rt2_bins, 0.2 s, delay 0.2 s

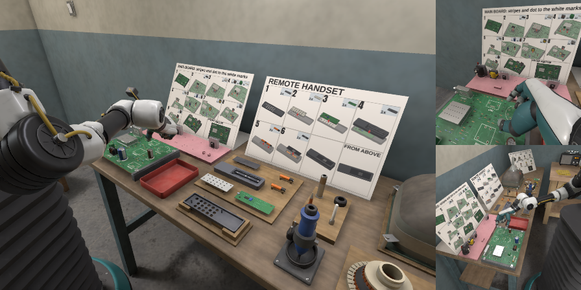R 395 -306 91, 25 56 -79, 91 -41 0, 25, tips 15 19 125, 15 75 125, 7 44 72, -10 41 62, -22 39 56. Base. Camera -293 -704 465, 85 21 -48, 24 -97 0

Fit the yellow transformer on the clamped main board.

0 164 131 128 121 130 126 187 128 128 128 128 128 128 128 128 128 128 128 129 128 128 128 128 128 128
